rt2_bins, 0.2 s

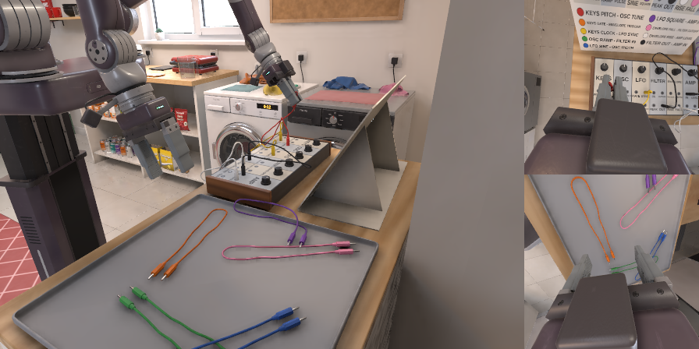R 381 -274 1035, 35 -6 -94, 88 -33 35, 80. L 581 241 1051, 57 -31 -76, -48 -88 0, 9. Base. Camera 655 -825 1286, -16 89 -42, 99 16 -3

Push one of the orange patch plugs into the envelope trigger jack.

0 131 84 128 126 169 139 38 133 141 97 128 128 130 255 128 128 128
